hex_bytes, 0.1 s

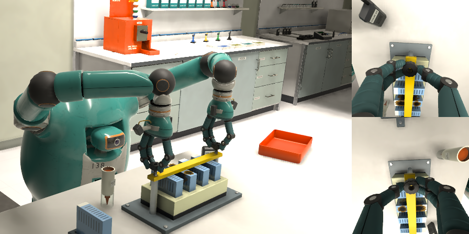R -18 513 1198, -1 100 1, -73 -1 68, 22, tips 0 -20 145, 12 19 146, -12 20 147. L 169 513 1398, 0 100 0, 73 0 -68, 22, tips 0 21 145, 12 -18 146, -12 -19 146. Base. Camera 676, 2 30 95, 100 -7 0

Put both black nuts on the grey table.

7AE8AC7DE800800800F298007CE82680081C81A80081C81A7EF74F7DF800800800F038008278198007E680D8007E580D800800800
